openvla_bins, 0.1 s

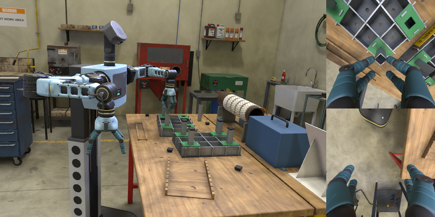R -216 154 969, -6 97 25, 98 1 19, 112, tips 19 -64 131, 19 64 131, -19 64 131, -19 -64 131. L 34 -11 1729, -7 97 25, 76 21 -62, 24, tips 19 20 131, 19 -20 131, -19 -20 131, -19 20 131. Base. Camera 619, 6 -97 -25

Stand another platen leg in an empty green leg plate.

127 129 127 128 128 128 255 128 128 128 128 128 128 128 128 128 128 128 128 127 128 127 128 128 128 54 128 128 128 128 128 128 128 128 128 128 128 128 130 134 126
